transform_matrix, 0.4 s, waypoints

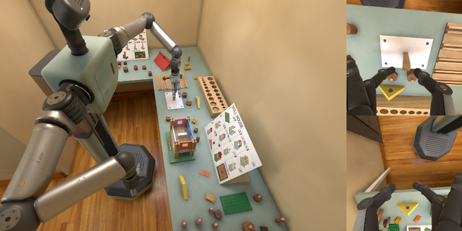R 299 -372 190, -1 0 -100, -26 97 0, 37, tips 0 -29 145, 23 103 129, 0 26 147, -23 101 131. L 425 405 142, 1 1 -100, -25 97 0, 40, tips 0 30 145, 23 -102 130, 0 -28 146, -23 -101 131. Base. Camera 489 -596 1035, -4 63 -78, 100 9 2
right matrix: -0.967 -0.255 -0.008 0.299 -0.255 0.967 0.003 -0.372 0.008 0.005 -1.000 0.190; gripper: 0.037; thumb: 0.000 -0.029 0.145; index: 0.023 0.103 0.129; middle: 0.000 0.026 0.147; ring: -0.023 0.101 0.131
left matrix: -0.969 -0.245 0.007 0.425 -0.245 0.969 0.005 0.405 -0.008 0.003 -1.000 0.142; gripper: 0.040; thumb: 0.000 0.030 0.145; index: 0.023 -0.102 0.130; middle: 0.000 -0.028 0.146; ring: -0.023 -0.101 0.131
base: 0.000 0.000 0.000

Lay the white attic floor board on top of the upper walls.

right matrix: -0.969 -0.246 -0.009 0.299 -0.246 0.969 0.006 -0.371 0.007 0.008 -1.000 0.190; thumb: 0.000 -0.028 0.145; index: 0.023 0.103 0.130; middle: 0.000 0.027 0.146; ring: -0.023 0.103 0.128
left matrix: -0.966 -0.258 0.007 0.423 -0.258 0.966 -0.002 0.409 -0.006 -0.004 -1.000 0.106; gripper: 0.026; thumb: 0.000 0.022 0.144; middle: 0.000 -0.016 0.144; ring: -0.023 -0.101 0.130
